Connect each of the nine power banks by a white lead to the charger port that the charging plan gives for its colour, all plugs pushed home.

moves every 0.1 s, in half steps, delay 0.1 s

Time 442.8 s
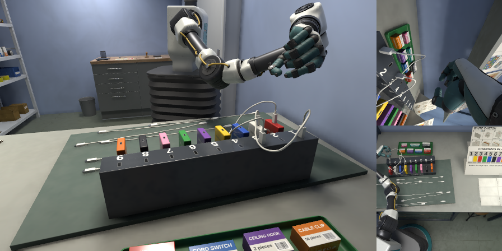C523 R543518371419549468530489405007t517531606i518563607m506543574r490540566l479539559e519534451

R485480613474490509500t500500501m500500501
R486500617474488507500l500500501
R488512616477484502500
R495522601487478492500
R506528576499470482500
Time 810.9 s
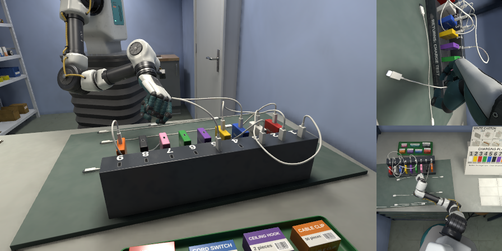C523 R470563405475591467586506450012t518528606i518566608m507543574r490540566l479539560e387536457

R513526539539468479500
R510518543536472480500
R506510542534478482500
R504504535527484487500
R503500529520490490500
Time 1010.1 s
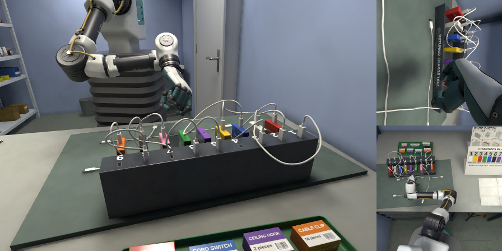C523 R482557412459582462583516446012t517528607i518566608m506544574r490540566l479540559e403526449

R554496524498494500500 B488494487
R558496525498494500500 B487494485
R562498526500494500500 B487494485
R562498528500492500500 B487494485
R560498528500492500500 B487494486
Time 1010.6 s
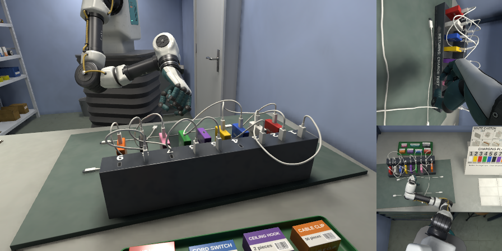C523 R482557412458583462582516446012t517528607i518566608m506544574r490540566l479540559e410538463

R554498524498494500500 B487495487
R547496519498496500500 B489495488
R541496518500496500500 B491496490
R532496514500496500500 B494497492
R521498508 B496498495
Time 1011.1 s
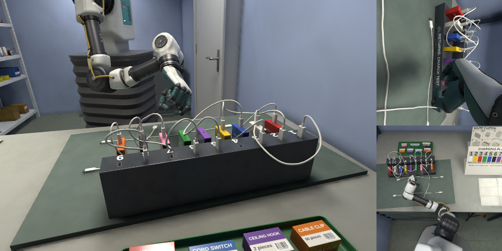C523 R481557412458582462583516446012t517528607i518566608m506544574r490540566l479540559e414540471

R511498506
hold
hold
hold
hold
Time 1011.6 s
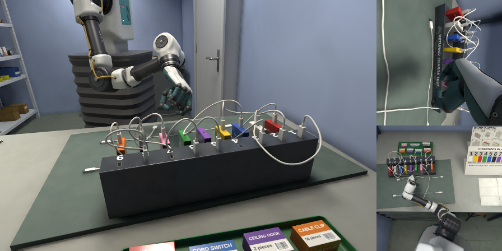C523 R482557412458582461583516446012t517528607i518566608m506544574r490540566l479540559e415541472

hold
R488498510505496493500
R478498520513490486500
R467496536520482481500
R461494554524476480500
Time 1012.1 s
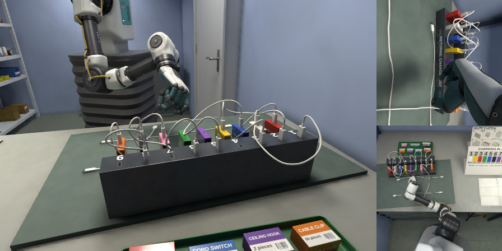C523 R479557416468588465587513453012t517528607i518566608m506544574r490540566l479540559e404540468

R458504570526470480500
R459520580528464481500
R460536584530464479500
R460544584534466480500
R463542579534472484500
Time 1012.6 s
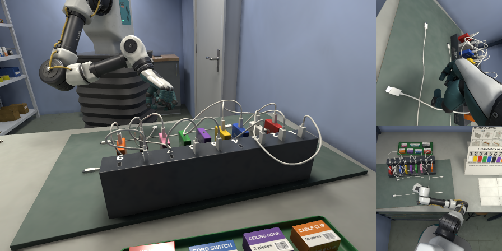C523 R470563435492598481598505482012t517528607i518566608m506544574r490540566l479540559e372528455

R467536569531480487500
R476524552524486490500
R483516537520490493500
R492506521
R498502510
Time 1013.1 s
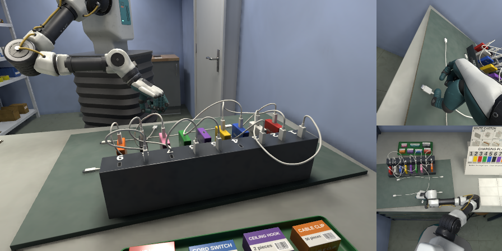C523 R463570447500600500600500494012t517528607i518566608m506544574r490540566l479540559e360515447

hold
hold
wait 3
R504500501
hold
hold
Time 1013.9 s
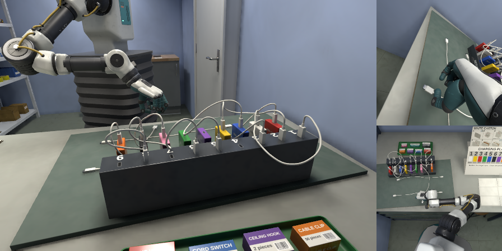C523 R464570447500600500600500494012t517528607i518566608m506544574r490540566l479540559e359515448

hold
R502504500506500499500
R502510498514500499500
R501516496523500498500
R503518496529500499500
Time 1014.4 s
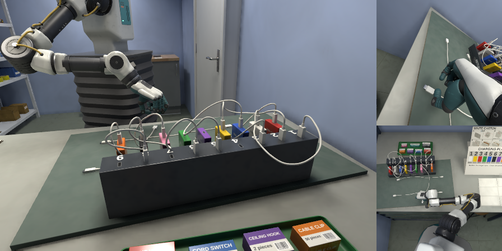C523 R464571447501600506600499494012t517528607i518566608m506544574r490540566l479540559e360510443

R501522496531500500500
R501522494531500498500
R501520494529502497500
R501518494525502497500
R501516496523502498500
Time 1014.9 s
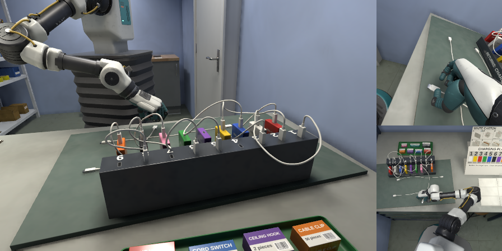C523 R463577446503595532600499494012t517528607i518566608m506544574r490540566l479540559e363504437

R501516496523500498500
R503518496518500499500
R502522498514500499500
R502520502
R501516504
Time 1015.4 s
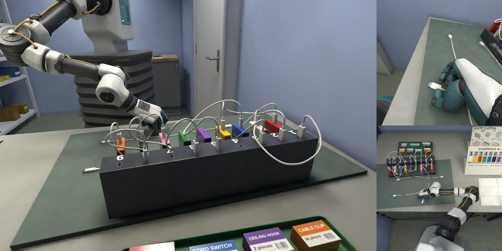C523 R463582446505589546600498493012t517528607i518566608m506544574r490540566l479540559e365508438

R501512504
R502508502
R502502500500500500500
hold
hold
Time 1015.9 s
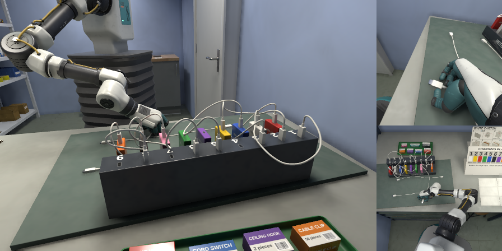C523 R463585446505588547600498493012t518528607i518566608m506544574r490540566l479540559e365510440

R502498502i500499500
R502496502t500504499i501496499m500500499r500500499l500500499
Rt500509497i501492497m500500497r500500497l500500497
Rt501513494i502488494m500500497
Rt500498501i499502501m500500502r500500501l500499501
Rm500500502r500500502l500500502
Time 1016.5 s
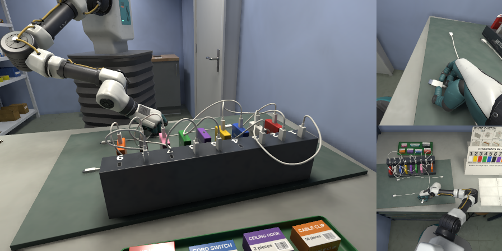C523 R463585446505588547600498493004t518533605i518561606m506544571r490540564l479540557e365510440

Rt500495502i499504502l500500502
Rt500497501m500500501l500500501
Rt500499500i500501500
Rt500501500i500499500
hold
hold
R502496502
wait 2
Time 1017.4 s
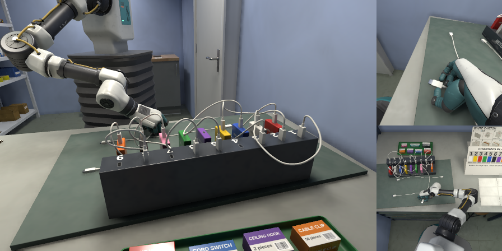C523 R463584446505588547600498493009t518530607i518564608m506544574r490540566l479539560e365510439

hold
hold
hold
hold
R502498502
hold
hold
R502498502
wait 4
Rt500504500i501495500
hold
Ri501494500
Rt500499499i500499499
Rt500501498i500497498m500500499r500500499l500500499
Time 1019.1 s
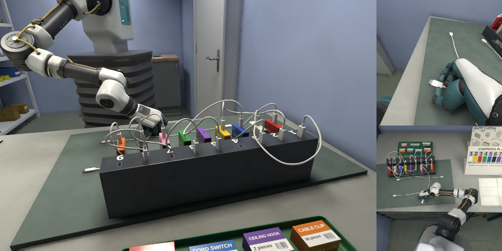C523 R463584446505588547600498493004t518532607i518560609m506544574r490540566l479539560e365510439

Rt501505497i501494496m500500497r500500497l501500497
Rt501507496i501493496
Rm500500497r500500497
Rt500508497i501492497m500500497r500500497l501500497
R502498502m500500497
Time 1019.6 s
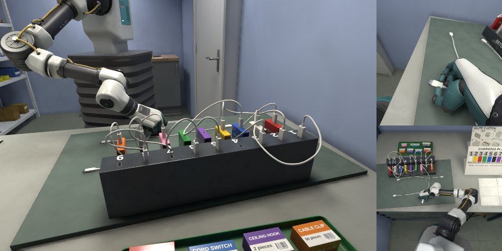C523 R463584446505588547600498493004t518533606i518560608m506544571r490540563l479539557e365510439

Rt500507497m500500497r500500497
Rm500500497r500500497l500500498
hold
Rm500500497r500501498l500501498
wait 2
R502494502m500501498r499501499l500501499
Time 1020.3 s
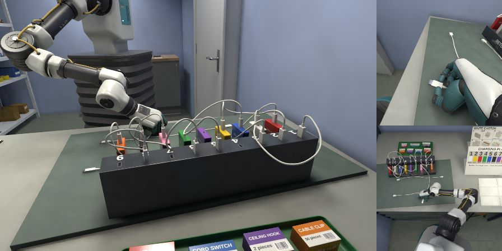C523 R463584446505588547600498493004t518533606i518559608m506544565r491540558l479540552e365510440

R502490502
R502484502
R502482502r500501499l500501499
R500486502
hold
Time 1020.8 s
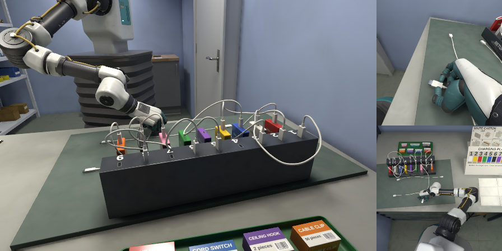C523 R463582446505588547600498493004t518533606i518559608m506545563r490541557l479541551e365506437

Rr500502499
hold
hold
Rt501513493i503487492m500500501r500500501l500500501
Rt502521488i504480486
Rt503523486i505478484
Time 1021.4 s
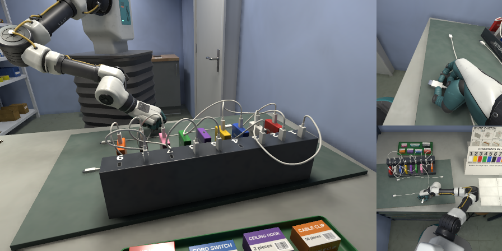C523 R463582446505588547600498493004t518533606i521559608m506545564r490543557l478542551e365506437

Rt503524485i503477483m500500499r499500500
Rr499500499l500500499
hold
hold
hold
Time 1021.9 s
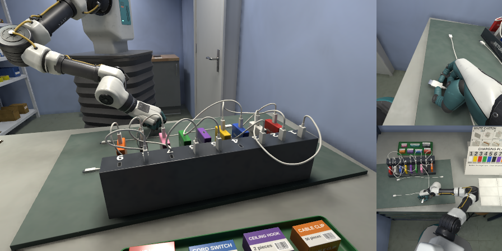C523 R463582446505588547600498493004t518533607i518559609m506545563r489543556l478542551e365506437

hold
hold
hold
hold
hold
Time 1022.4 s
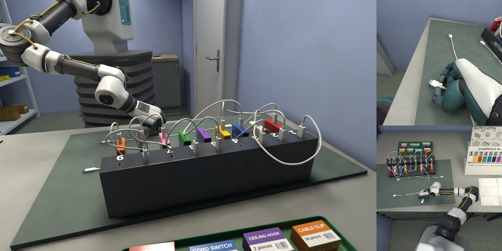C523 R463582446505588547600498493004t519533607i518559609m506545563r489543556l478542551e365506437

hold
hold
hold
R502476500500500502500
R504454499499498506500
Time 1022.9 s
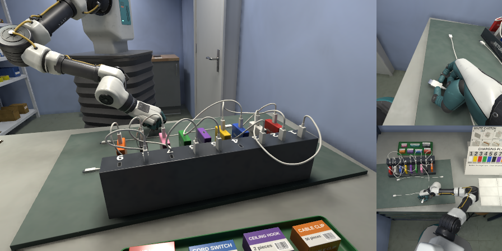C523 R463580446505588547600499493004t519533607i518559609m506545563r489543556l478542551e365504435

R505450493496496520500
R505458483493494535500
R502458466488498544500
R499454453483502548500t501525483
R494450446479508547500
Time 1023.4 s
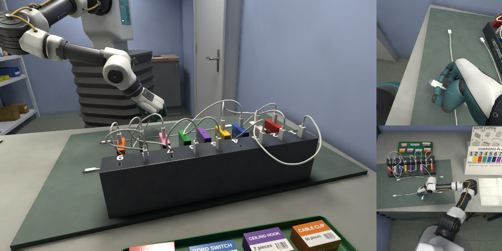C523 R462569439478589540596526494004t519533608i518559609m506545563r489543556l478542551e373497428

R491446441475514544500
R487440439472520542500
R485436438473524538500
R482430442471528535500
R480430445471530533500
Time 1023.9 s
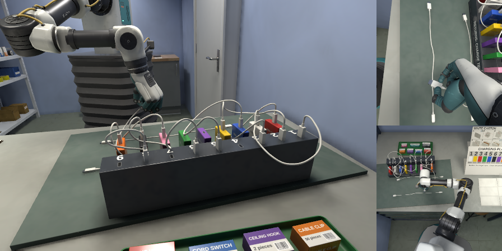C523 R458554423454584527579553468004t518533608i518559609m506545563r489543556l478542551e381498427

R480434454474528528500
R483440462478524522500
R485452473483520517500
R489464484488514512500
R493480493
